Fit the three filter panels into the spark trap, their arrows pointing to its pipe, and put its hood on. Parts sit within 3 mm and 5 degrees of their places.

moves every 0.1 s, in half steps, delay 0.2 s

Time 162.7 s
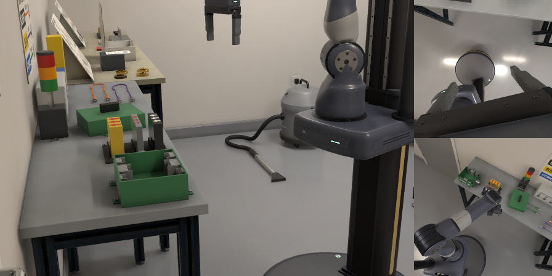C518 R512558640500600500441500581110e594480636

hold
B505499500
B519498500
B534496500
B542494500
B540494500
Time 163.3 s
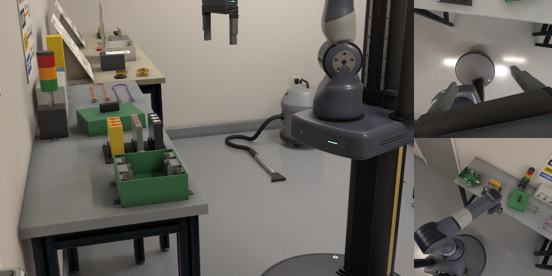C518 R508558637500600499441500581110e591480634

B529496500
B513498500
hold
hold
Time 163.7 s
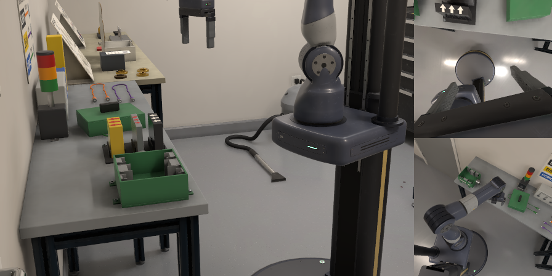C518 R493558629501600500441501581110e576480627

hold
hold
hold
hold
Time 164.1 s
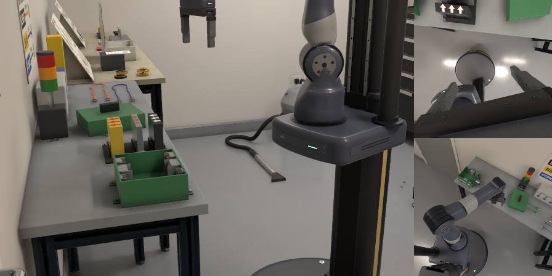C518 R494558630500600500441501581110e576480626

R490508491500492500460
R478516479500482500460
R466522469500474500460
R459528462500468500460
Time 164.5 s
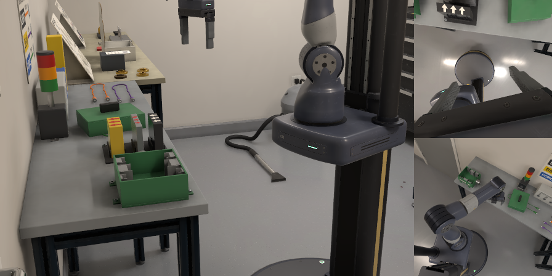C518 R492559628500600500438501578100e575480626

R457532459500466500460
R457532459500466500460
R457530459498466502465
R457530459498464502500
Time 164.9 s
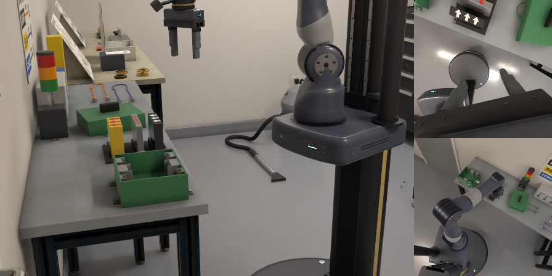C518 R484566620501600500421501561064e565481625

R455530459500464500500
R455532459500466500500
R457532459498466500500
R459530460498464502500
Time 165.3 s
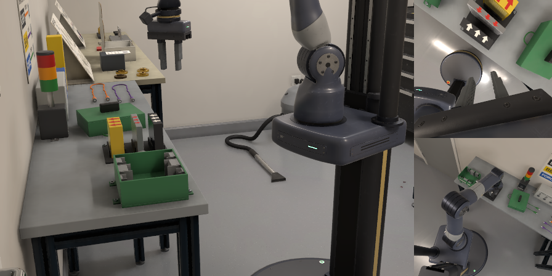C518 R474573611501600500407501537034e553484623

R457532459500464502500
R457532459500466500500
R457532461498466500500
R457532461498466502500
